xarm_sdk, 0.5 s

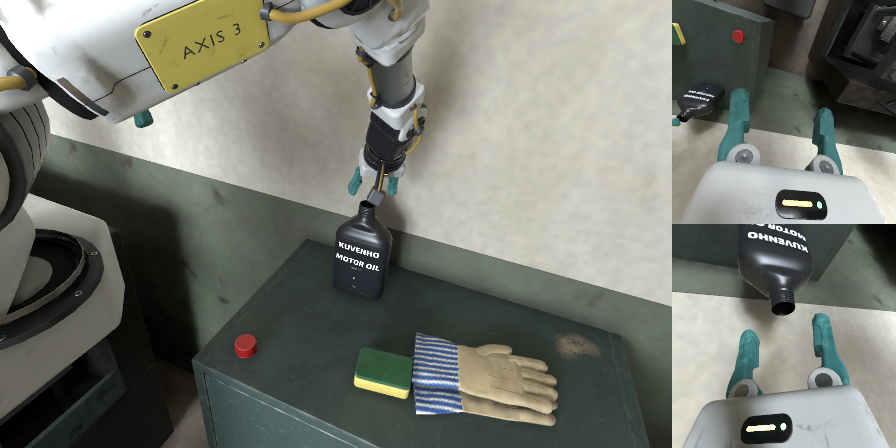R 600 -286 271, 43 25 -87, -50 87 0, 60. L 340 17 420, 0 0 -100, 0 100 0, 72. Camera -36 -468 592, 79 31 -53, 40 -91 6
right.set_servo_cartesian([599.6, -285.6, 271.2, -179.8, 30.0, -149.9])
right.set_gripper_position(708)
left.set_servo_cartesian([340.3, 17.0, 420.4, 179.9, -0.1, 180.0])
left.set_gripper_position(850)

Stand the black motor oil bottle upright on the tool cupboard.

right.set_servo_cartesian([614.0, -276.6, 228.1, -180.0, 30.0, -150.0])
left.set_servo_cartesian([340.5, 16.9, 420.3, 180.0, -0.1, 180.0])
